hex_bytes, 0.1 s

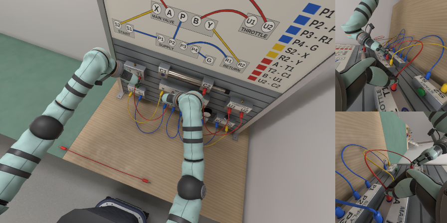R 79 611 413, 22 82 53, -95 4 32, 0, tips 14 35 105, 15 42 105, 6 38 53. L -82 566 470, 19 82 54, -92 -5 39, 0, tips 16 -35 105, 15 -42 105, 5 -37 53. Base. Camera 809, 9 86 50, 99 -11 0

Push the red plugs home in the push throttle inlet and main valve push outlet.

80280A80F800800800FEF8008008008008008008008008007F8804805800800800FF4800800800800800800800800800800800800
